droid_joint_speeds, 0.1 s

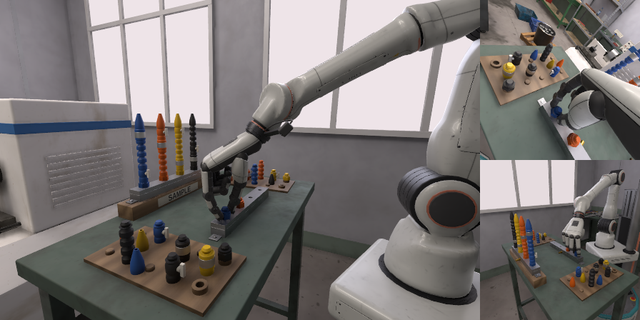R joints -29 -14 132 20 36 -54, 415 278 874, 0 0 -100, 61 79 0, 0, tips 4 52 176, 39 80 177, 10 62 99, -14 58 89, -31 58 79. Torso joints 352. Base. Camera -11 609 1108, 73 -65 -20, -66 -75 1

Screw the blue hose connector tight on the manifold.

[0.00, 0.00, 0.00, 0.00, 0.00, 0.00, 1.00, 0.028, -0.030, 0.009, -0.001, 0.011, 0.006, 0.000, 0.000, 0.000, 0.000, 0.000, 0.000, 0.000, 0.000, 0.000, 0.000, 0.000, 0.000, 0.00]
